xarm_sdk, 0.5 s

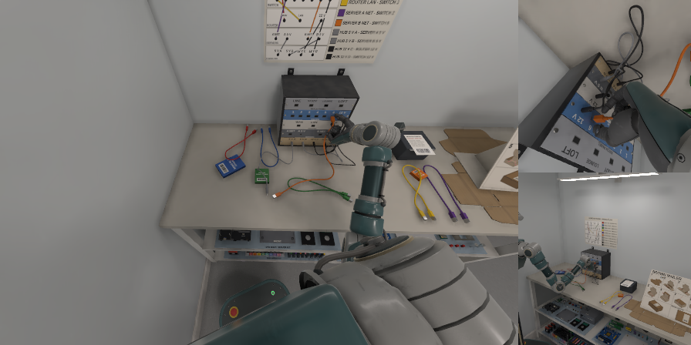R 531 -510 175, 100 -9 0, 0 0 -100, 14, tips 17 27 124, 15 66 125, 6 44 74, -10 39 67, -21 39 59. Base. Camera 118 -33 633, 53 -21 -82, -37 -93 0
arm.set_servo_cartesian([530.9, -510.1, 175.0, -90.2, -0.2, -95.3])
arm.set_gripper_position(120)
arm.move_thumb(16.6, 26.7, 124.3)
arm.move_index(14.8, 66.5, 124.7)
arm.move_middle(6.0, 44.0, 73.8)
arm.move_ring(-9.8, 39.4, 66.5)
arm.move_little(-21.0, 38.9, 59.2)
base.move(0.0, 0.0, 0.0)

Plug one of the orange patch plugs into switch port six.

arm.set_servo_cartesian([496.4, -502.7, 174.5, -90.2, -0.1, -95.3])
arm.set_gripper_position(77)
arm.move_thumb(14.9, 29.7, 124.4)
arm.move_index(15.4, 63.2, 125.3)
arm.move_middle(5.9, 43.9, 74.1)
arm.move_ring(-9.8, 40.2, 69.4)
arm.move_little(-20.7, 38.9, 59.2)
base.move(-0.1, 0.2, 0.0)
